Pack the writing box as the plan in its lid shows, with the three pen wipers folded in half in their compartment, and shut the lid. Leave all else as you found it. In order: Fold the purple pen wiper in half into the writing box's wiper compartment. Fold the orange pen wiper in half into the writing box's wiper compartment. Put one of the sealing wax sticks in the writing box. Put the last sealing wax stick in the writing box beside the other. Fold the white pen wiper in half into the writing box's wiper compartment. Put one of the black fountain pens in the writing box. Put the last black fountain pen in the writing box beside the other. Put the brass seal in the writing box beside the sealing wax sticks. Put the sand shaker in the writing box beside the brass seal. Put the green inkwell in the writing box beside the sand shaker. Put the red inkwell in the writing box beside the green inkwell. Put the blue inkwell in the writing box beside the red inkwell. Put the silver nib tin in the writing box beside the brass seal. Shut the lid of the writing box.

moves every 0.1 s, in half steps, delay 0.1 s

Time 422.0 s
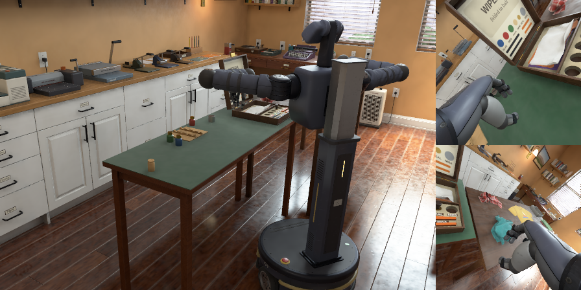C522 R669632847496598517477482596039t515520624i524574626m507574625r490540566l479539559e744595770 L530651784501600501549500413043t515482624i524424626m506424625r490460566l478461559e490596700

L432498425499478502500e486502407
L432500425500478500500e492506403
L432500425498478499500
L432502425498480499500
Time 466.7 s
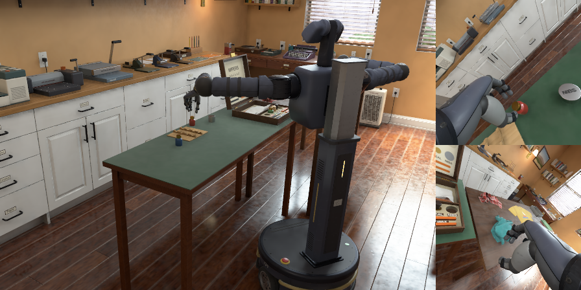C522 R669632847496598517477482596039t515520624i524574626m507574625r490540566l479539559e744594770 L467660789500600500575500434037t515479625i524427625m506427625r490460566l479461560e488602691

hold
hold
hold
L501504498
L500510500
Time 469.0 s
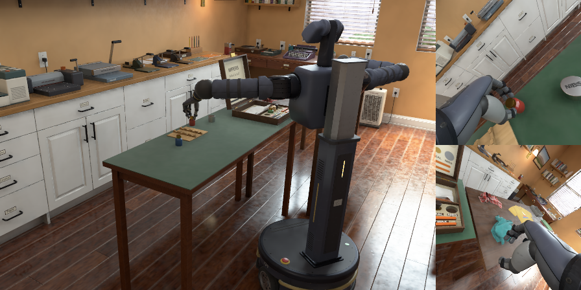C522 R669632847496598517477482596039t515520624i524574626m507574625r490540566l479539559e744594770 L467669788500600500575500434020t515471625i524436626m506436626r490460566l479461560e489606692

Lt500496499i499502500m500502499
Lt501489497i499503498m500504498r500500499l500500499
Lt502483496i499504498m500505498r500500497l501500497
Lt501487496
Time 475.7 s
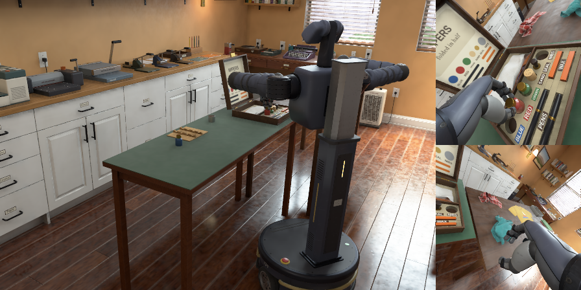C522 R669632847496598517477482596039t515520624i524574626m507574625r490540566l479539559e744594770 L580662826499600501540501408017t515469624i524437625m506437625r490457556l478458551e527607752

L500508500
L500510500
L498510499i498508498m500507498
L498510499
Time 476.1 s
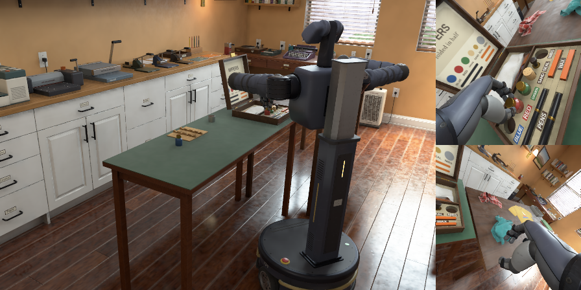C522 R669632847496598517477482596039t515520624i524574626m507574625r490540566l479539559e744594770 L580665826499600501540501408017t515469624i524437625m506437625r490457556l478458551e527608752

L500508500
L500506500
L500504500
hold
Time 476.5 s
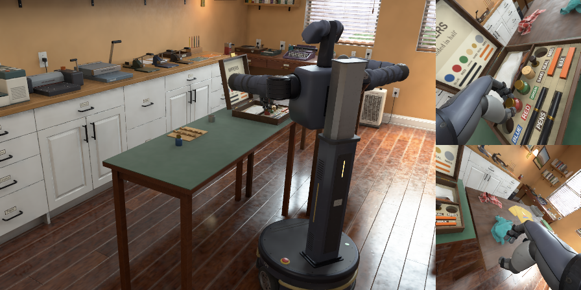C522 R669632847496598517477482596039t515520624i524574626m507574625r490540566l479539559e744594770 L580666826499600501540501408017t515469624i524437626m506437626r490457556l478458551e527609752

hold
hold
L501500498t501493498i499504499m500504499
Lt501500500i500501500m500501500
Lt500502500i500499500m500499500
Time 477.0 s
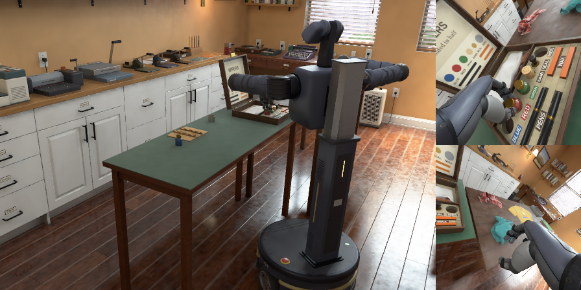C522 R669632847496598517477482596039t515520624i524574626m507574625r490540566l479539559e744594770 L580666826499600501540501408019t515470625i524437626m506436626r490457556l478458551e527609752

Lt500502500i500497500m500497500
Lt500503500i500496500m500496500
Lt500507500i500492500m500492500r500501502l500501501
Lr500500504l501503503
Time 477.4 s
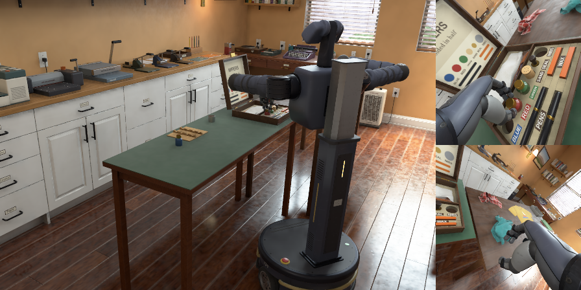C522 R669632847496598517477482596039t515520624i524574626m507574625r490540566l479539559e744594770 L580666826499600501540501408028t515475625i524432626m506431626r490457556l478459551e527609752

Lr500501504l501502505
hold
Lr500503504l500500502
Lr500502504l500500502
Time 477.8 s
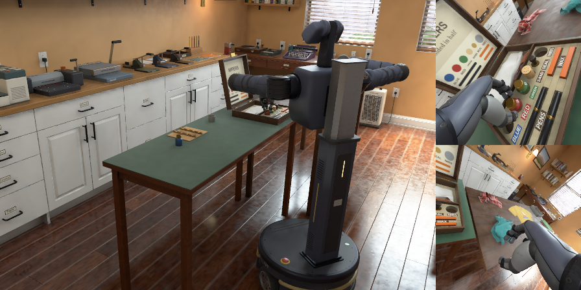C522 R669632847496598517477482596039t515520624i524574626m507574625r490540566l479539559e744594770 L580666826499600501540501408036t515479625i524428626m506427626r490459561l478461556e527609752

Lr500501505
Lr500500502l501500502
Lr500500502
Ll500500502
hold
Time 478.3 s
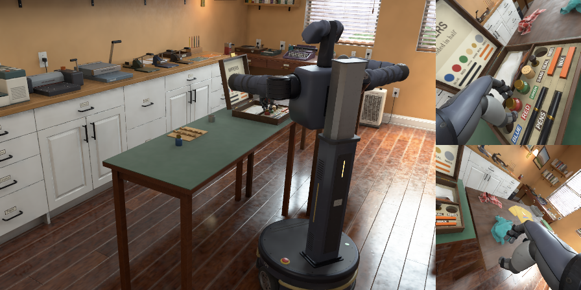C522 R669632847496598517477482596039t515520624i524574626m507574625r490540566l479539559e744594770 L580666826499600501540501408036t515479625i524428626m506427626r490460566l478461559e527609752

Ll500500501
L500498500
L500494500
L500486500e496486498
L498480499e499482502
L498474499
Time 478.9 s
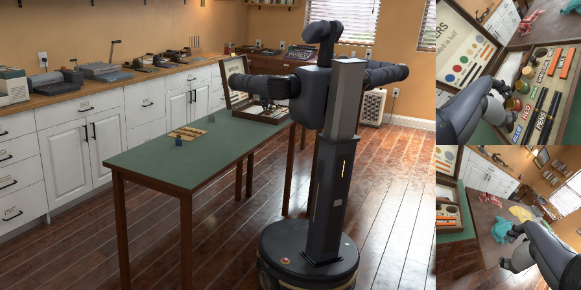C522 R669632847496598517477482596039t515520624i524574626m507574625r490540566l479539559e744594770 L580664826499600501540501408036t515479625i524428626m506427626r490460566l478461559e527607752

L499470497
L496468494t500501500i500499500
L488470488498498499500
L474472476498496499500m500499500
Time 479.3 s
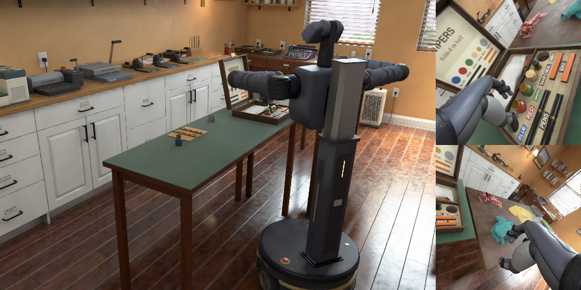C522 R669632847496598517477482596039t515520624i524574626m507574625r490540566l479539559e744594770 L579658825499600501540501408037t515479625i524427626m506427626r490460566l478461559e525604751

L459474463498494499500
L450480455500492500500e452488464
L445488450500492500500e448484458
L441494449498492499500
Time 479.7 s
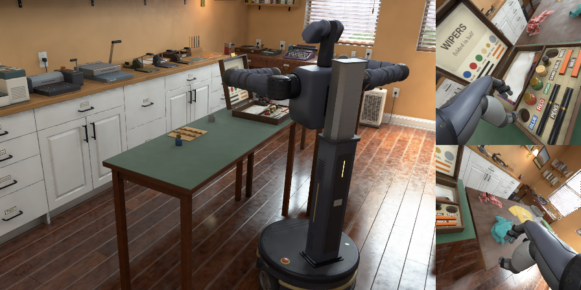C522 R669632847496598517477482596039t515520624i524574626m507574625r490540566l479539559e744594770 L570653817500600501544501410038t515480625i524427626m506426626r490460566l478461559e515601744

L438496447498490499500
L434496446500488500500
L427498442500488500500
L422498438498486499500e449492430
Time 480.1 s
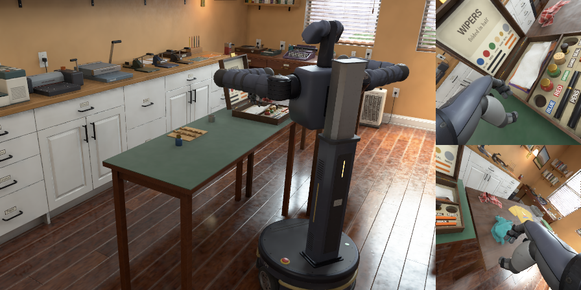C522 R669632847496598517477482596039t515520624i524574626m507574625r490540566l479539559e744594770 L557653806500600501551501414038t515480625i524427626m506426626r490460566l478461559e504601731

L418498437498484499500
L417498436500484500500
L413498434499484502500
L412498432497484501500t500501500i500499500
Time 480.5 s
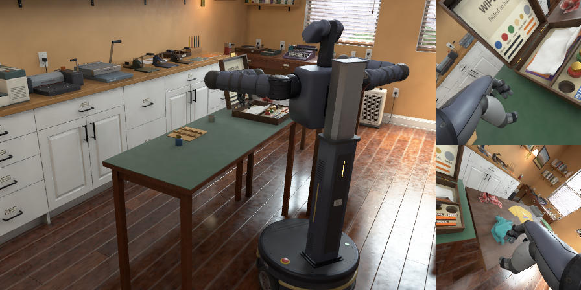C522 R669632847496598517477482596039t515520624i524574626m507574625r490540566l479539559e744594770 L539652792500600501561501420038t515480625i524427626m506426626r490460566l478461559e494601714

L414500431498482499500e468492403
L416500431500482500500
L416498431500482500500
L419498430500484500500
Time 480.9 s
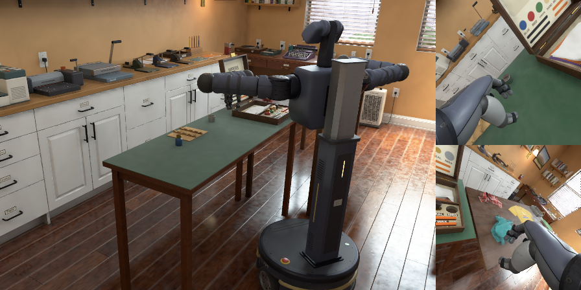C522 R669632847496598517477483596039t515520624i524574626m507574625r490540566l479539559e744594770 L521652778500600501570501429039t515480625i524426626m506426626r490460566l478461559e488600692

L423500430497484501500
L424502428497482501500
L423502426500482500500
L422502423500482500500
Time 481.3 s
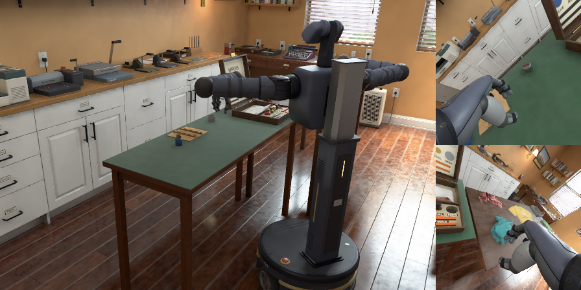C522 R669632847496598517477482596039t515520624i524574626m507574625r490540566l479539559e744594770 L504652762500600500579500438039t515481625i524426626m506426626r490460566l478461559e489600671

L422502423500480500500
L422502423500480500500
L423504421500480500500
L425504422499482502500
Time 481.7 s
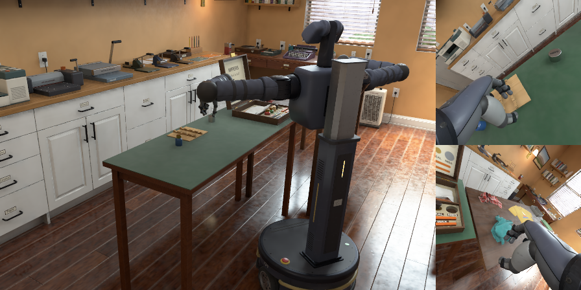C522 R669632847496598517477482596039t515520624i524574626m507574625r490540566l479539559e744594770 L488653746500600501587500450039t515481625i524426626m506426626r490460566l478461559e494599651

L428506425499482502500
L433506428500484500500e530500441
L438506432500484500500e530502445
L444506437500488500500e526502455
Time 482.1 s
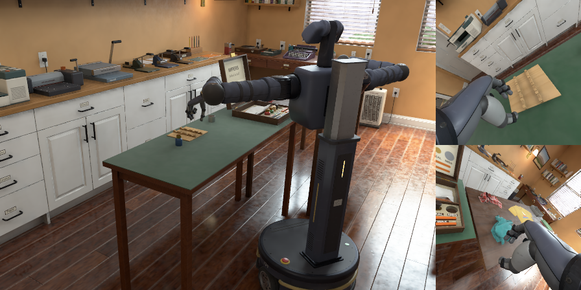C522 R669632847496598517477482596039t515520624i524574626m507574625r490540566l479539559e744594770 L473654730500600501592500461039t515481625i524426626m506426626r490460566l478461559e501599638

L451508442500490500500
L455512443500492500500
L458518445499492502500
L461522448499494502500
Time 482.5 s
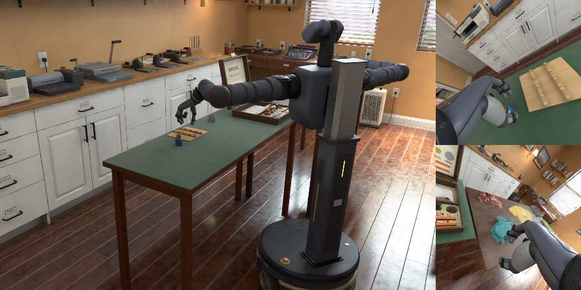C522 R669632847496598517477482596039t515520624i524574626m507574625r490540566l479539559e744594770 L462656718500600501595500468039t515481625i524426626m506426626r490460566l478461559e506598630

L467526455500494500500
L475528467
L485528480
L493526491
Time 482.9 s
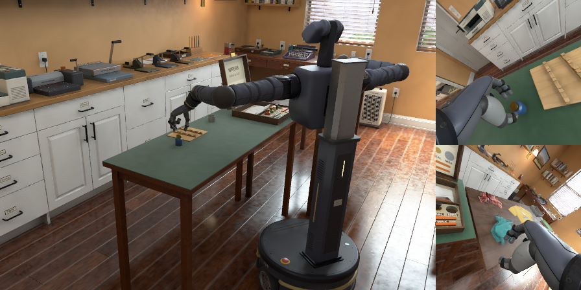C522 R669632847496598517477482596039t515520624i524574626m507574625r490540566l479539559e744594770 L456662709500600501596500471039t515481625i524426626m506426626r490460566l478461559e509598627

L498526495
L498524499e497506501
L500522500
L500516500
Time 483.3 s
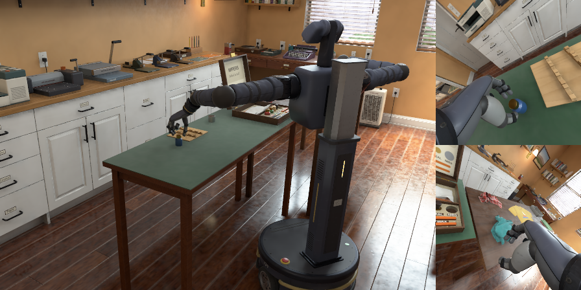C522 R669632847496598517477482596039t515520624i524574626m507574625r490540566l479539559e744594770 L455667708500600501596500471039t515481625i524426626m506426626r490460566l478461559e508598628

L500512500
L500506500
hold
hold
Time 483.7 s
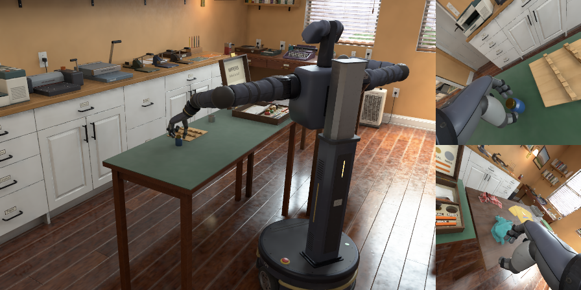C522 R669632847496598517477482596039t515520624i524574626m507574625r490540566l479539559e744594770 L455669708500600501596500471039t515481625i524426626m506426626r490460566l478461559e508598628

hold
Lt500494500i500506500m500507500
hold
Lt500494499i500507499m500507499
Lt500495499i500507499m500507499
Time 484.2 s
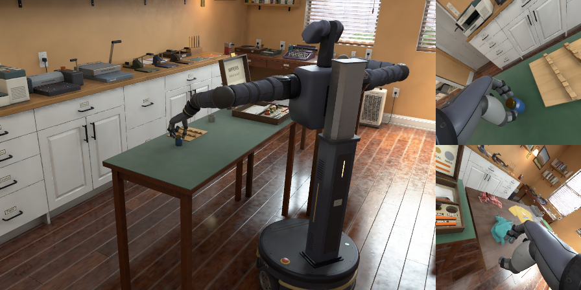C522 R669632847496598517477482596039t515520624i524574626m507574625r490540566l479539559e744594770 L455669708500600500596500471027t515475625i524432626m506433626r490460566l478461559e508598628

Lt500496500i500506500m500506500
Lm500505500
Lt500502500i500505500m500500499
Lt500497499i499502499m500502499r500500499
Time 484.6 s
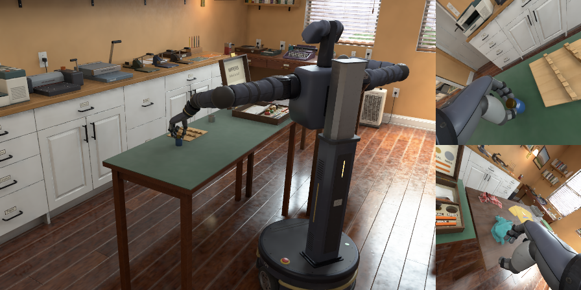C522 R669632847496598517477482596039t515520624i524574626m507574625r490540566l479539559e744594770 L455669708500600501596500471020t515473625i524438626m506438626r490460566l478461559e508598628

Lt501490497i499503498m500504498r500500498l501500498
Lt501488498i499502499m500505499r500500497
Lt501490498i499503499m500505498r500500497l501499497
Li499504499r500500497
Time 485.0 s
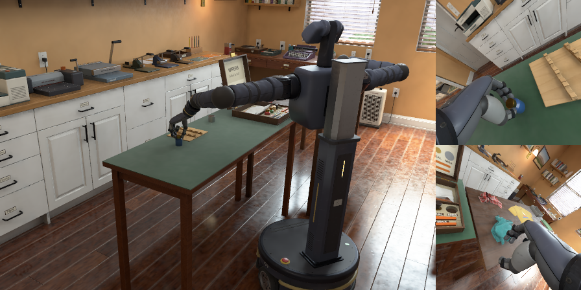C522 R669632847496598517477482596039t515520624i524574626m507574625r490540566l479539559e744594770 L455669708500600500596500471018t515471624i524437625m506438625r490460564l479461557e508598628

Li499505499r500500497l501500498
Lm500506498r500500497l500500498
hold
Lr500500497l500500498
Lt500490497l500499498
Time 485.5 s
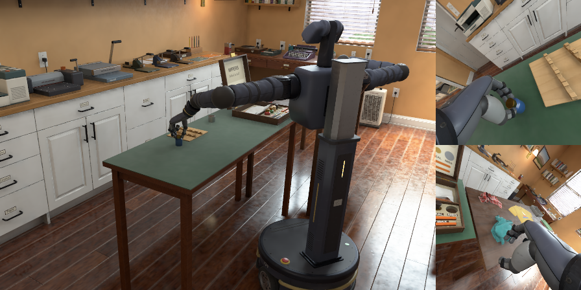C522 R669632847496598517477482596039t515520624i524574626m507574625r490540566l479539559e744594770 L455669708500600500596500471018t515471624i523437625m506439625r490460559l479460553e508598628

Li500505498r500499498l500499498
L500498500r500499498
L500494500t500489497l500499499
L500488500498498499500i499505499m499506497r500499499l500499499
L500480500
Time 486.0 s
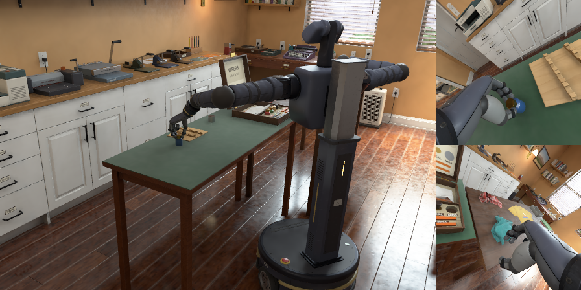C522 R669632847496598517477482596039t515520624i524574626m507574625r490540566l479539559e744594770 L455669708500600500596500471018t515471624i524438625m506439625r490459557l478459552e508598628

L503474503
L508464508500502500500t500487496i499506498m500507497r499498499
L513454514
L521454522500504500500
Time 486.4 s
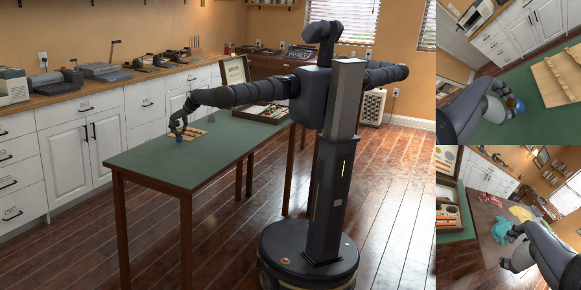C522 R669632847496598517477482596039t515520624i524574626m507574625r490540566l479539559e744594770 L456662709500600500596500471017t515471624i524438625m506439625r490458556l478458551e508598628

L527460529500506500500
L531470535500506500500
L535480539500506500500
L543488547500510500500
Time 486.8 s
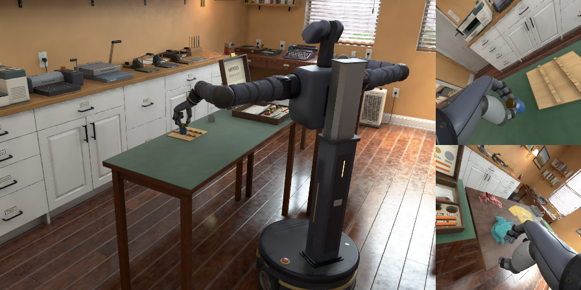C522 R669632847496598517477482596039t515520624i524574626m507574625r490540566l479539559e744594770 L462655716500600500595500468017t515471624i524438625m506439625r490457556l478458551e506598630

L551490554500512500500e476508526
L556490563500514500500e473510538
L561492570500514500500
L569494573500516500500
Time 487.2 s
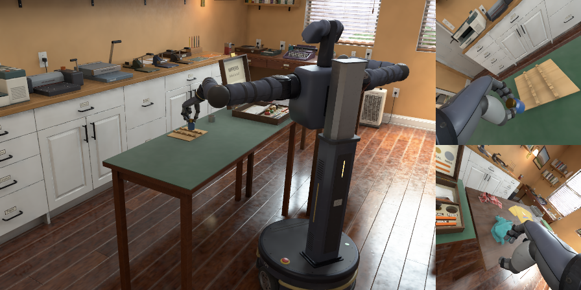C522 R669632847496598517477482596039t515520624i524574626m507574625r490540566l479539559e744594770 L473653728500600500591500459017t515471624i524438625m506439625r490457556l478458551e500599638

L573494577500518500500
L574494580500518500500
L576496581501518498500
L577498579501518498500
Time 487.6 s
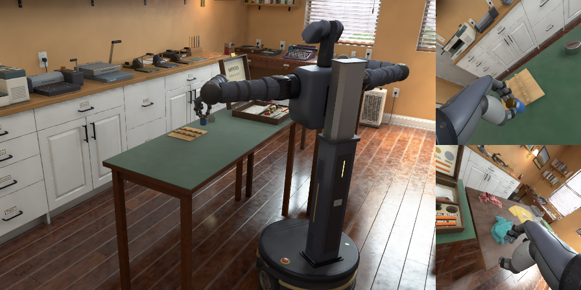C522 R669632847496598517477482596039t515520624i524574626m507574625r490540566l479539559e744594770 L488651744499600500586500448017t515471624i524438625m506439625r490457556l478458551e493600654

L576498576500518500500
L573496573500518500500e479500595
L571498568500518500500e486498592
L572498566500516500500e490494594
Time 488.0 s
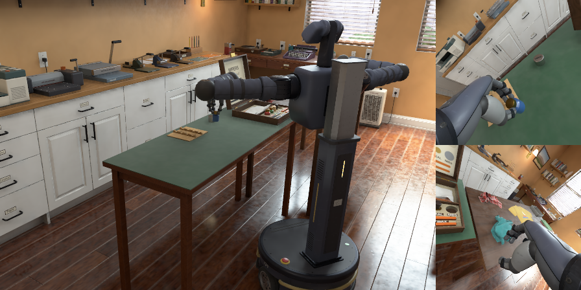C522 R669632847496598517477482596039t515520624i524574626m507574625r490540566l479539559e744594770 L504651760500600500578500437017t515471624i524438625m506439625r490457556l478458551e488600674

L573500562500516500500e499502593
L577500564501518498500e504502593
L578500562501518498500e510502594
L579500560502518501500e513500591
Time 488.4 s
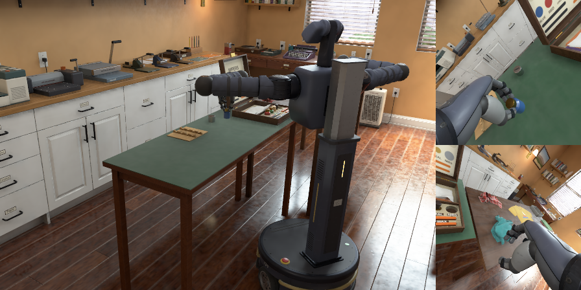C522 R669632847496598517477482596039t515520624i524574626m507574625r490540566l479539559e744594770 L520651774500600499569500428017t515471624i524438625m506439625r490457556l478458551e489600694

L581500559502518501500
L579500560500518500500
L578500557500518500500
L577500555500516500500
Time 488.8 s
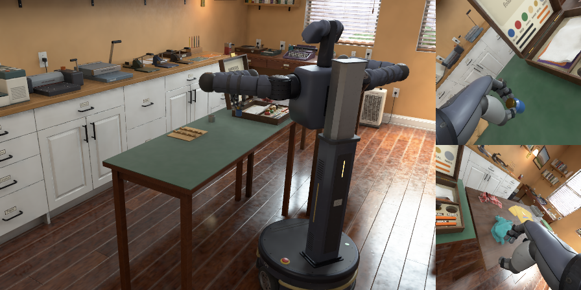C522 R669632847496598517477482596039t515520624i524574626m507574625r490540566l479539559e744594770 L537651787499600499559500420017t515471624i524438625m506439625r490457556l478458551e494601713

L575500554501516498500e539496578
L569502552501514498500
L564500549502512501500
L562502548502512501500
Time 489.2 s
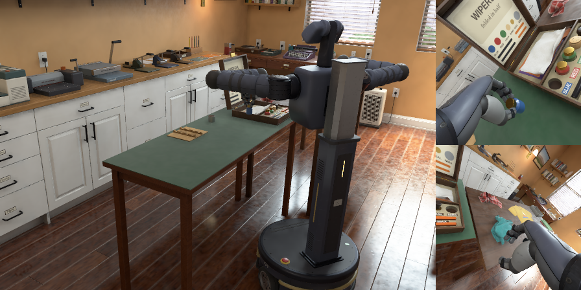C522 R669632847496598517477482596039t515520624i524574626m507574625r490540566l479539559e744594770 L553652798500600499550500414017t515471624i524438625m506439625r490457556l478458551e502601729

L560504548503512499500
L558506547503512499500
L554508543502510501500e541498546
L543510536502508501500
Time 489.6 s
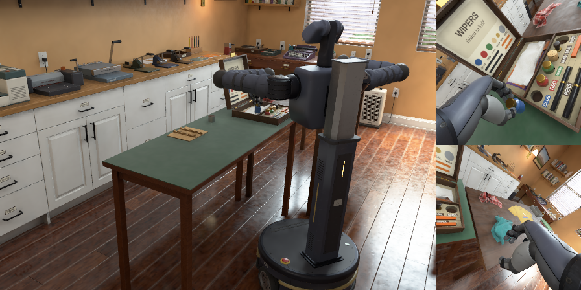C522 R669632847496598517477482596039t515520624i524574626m507574625r490540566l479539559e744594770 L565653808500600500542501409017t515471624i524438625m506439625r490457556l478458551e511602739

L533514529
L524520521
L515522515
L509520510
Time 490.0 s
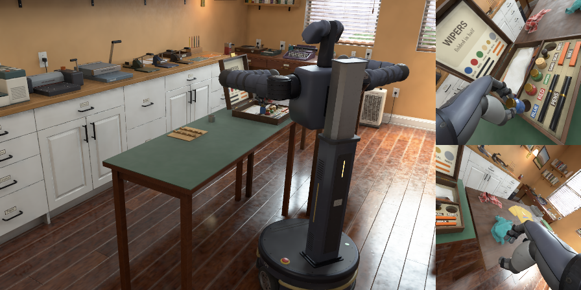C522 R669632847496598517477482596039t515520624i524574626m507574625r490540566l479539559e744594770 L572657814499600501540501408017t515471624i524438625m506439625r490457556l478458551e516604744

L507514505
L501506503
L500502500
hold
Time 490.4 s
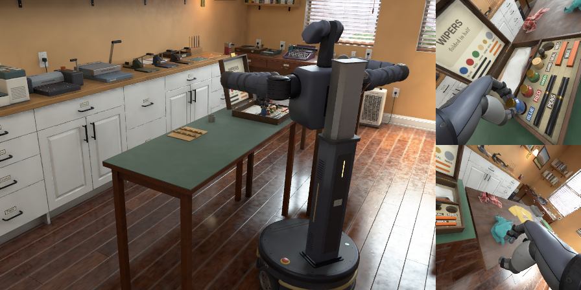C522 R669632847496598517477482596039t515520624i524574626m507574625r490540566l479539559e744594770 L573659816499600501540501408017t515471624i524438625m506439625r490457556l478458551e517605745

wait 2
L498500499
L498504499
L498508499
L500508500
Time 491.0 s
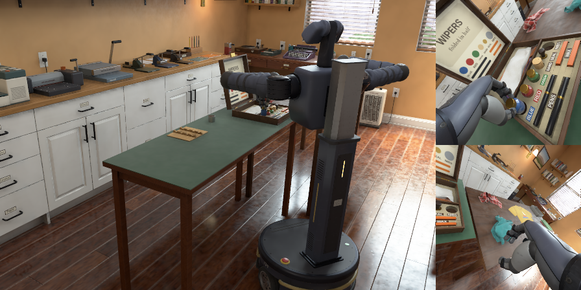C522 R669632847496598517477482596039t515520624i524574626m507574625r490540566l479539559e744594770 L573660815499600501540501408017t515471624i524438625m506439625r490457556l478458551e517606745

L500506500
L500506500
L500506500
L501506498
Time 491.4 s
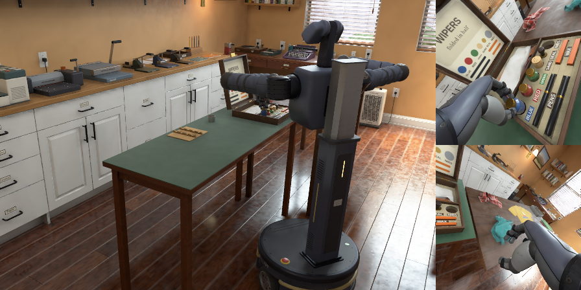C522 R669632847496598517477482596039t515520624i524574626m507574625r490540566l479539559e744594770 L573662816499600501540501408017t515471624i524438625m506439625r490457556l478458551e517607745

hold
hold
hold
L500504500
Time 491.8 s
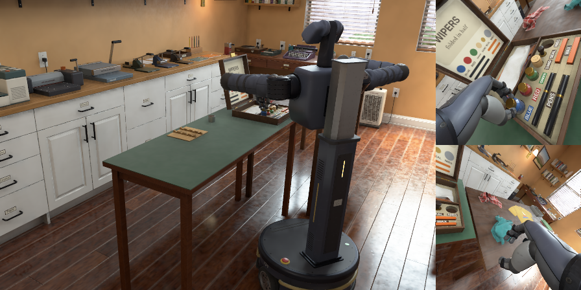C522 R669632847496598517477482596039t515520624i524574626m507574625r490540566l479539559e744594770 L573662815499600501540501408017t515471624i524438625m506439625r490457556l478458551e517607745

L499508502
L500510500
L500510500
L501510498
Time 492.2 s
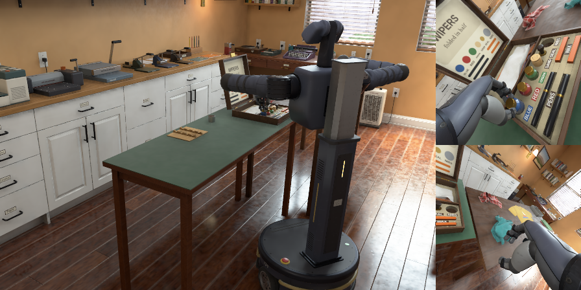C522 R669632847496598517477482596039t515520624i524574626m507574625r490540566l479539559e744594770 L573665816499600501540501408017t515471624i524438625m506439625r490457556l478458551e517608745

L500508500
L500506500
L500506500t501488497
hold
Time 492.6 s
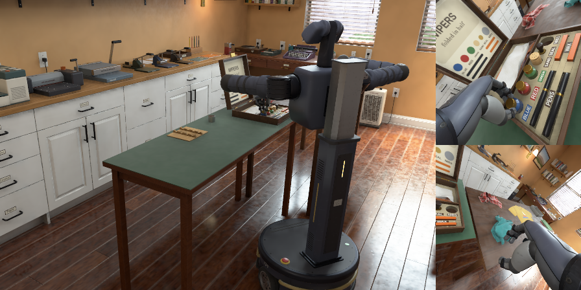C522 R669632847496598517477482596039t515520624i524574626m507574625r490540566l479539559e744594770 L573666816499600501540501408017t515471624i524438625m506439625r490457556l478458551e517609745

hold
hold
Lt501494498i499503499m500504498
Lt500499500i500500501m500501500
Lt500501500i500498500m500498500
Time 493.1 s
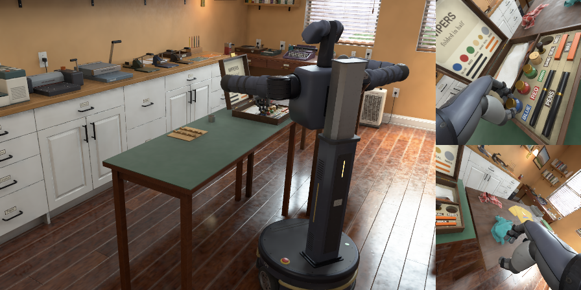C522 R669632847496598517477482596039t515520624i524574626m507574625r490540566l479539559e744594770 L573666816499600501540501408018t515472624i524438625m506439625r490457556l478458551e517610745

Lt500502500i500497500m500497500
Lt500503500i500496500m500496500
Lt500507500i500493500m500491500r500501502l500501501
Lt500505500i500494500r501503503l500500503
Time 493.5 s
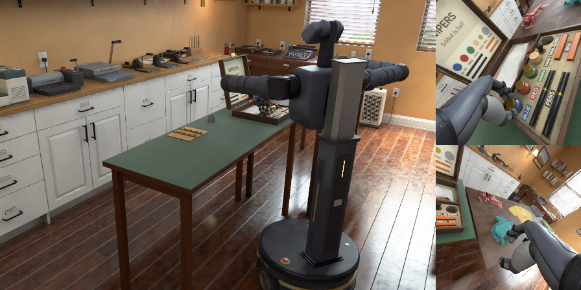C522 R669632847496598517477482596039t515520624i524574626m507574625r490540566l479539559e744594770 L573666816499600501540501408025t515475624i524434626m506435625r490457556l478458551e517609745

Lr500502506l500501503
Li500498500r500501504l501502506
hold
Lr500500502
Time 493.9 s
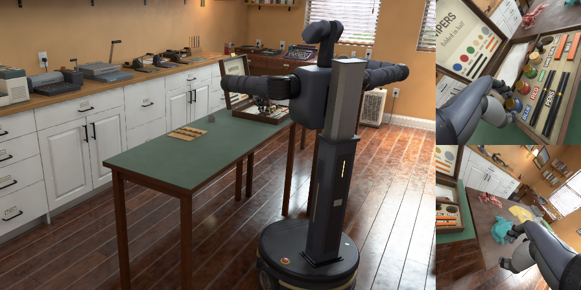C522 R669632847496598517477482596039t515520624i524574626m507574625r490540566l479539559e744594770 L573666816499600501540501408035t515479624i524428625m506428625r490460562l478460556e517609745

Lr500500502l500500502
Lr500500502
Lr500500502
Lr500500502
L500498500r500500502
L500494500
